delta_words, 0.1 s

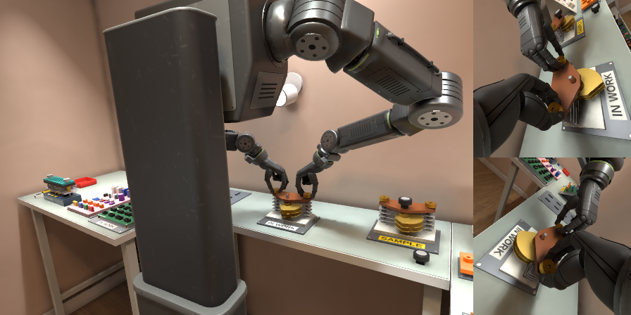R 209 327 902, 0 100 0, -74 0 68, 23, tips 13 18 105, 20 54 106, 6 53 106, -8 34 56, -18 33 50. L 117 326 965, 0 100 0, -100 0 5, 14, tips 16 -25 104, 22 -48 104, 5 -54 105, -8 -34 53, -17 -33 48. Base. Camera 425, -2 20 98, 100 8 0

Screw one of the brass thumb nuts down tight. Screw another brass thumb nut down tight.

R right 1 down 1 near 1 tipaway 0 close 20t503532488i498483494m499486492r500500498l501500498 L right 1 up 1 away 2 tipaway 0 close 14t502459474i494519490m499524486r500500498l500500498 B500500500
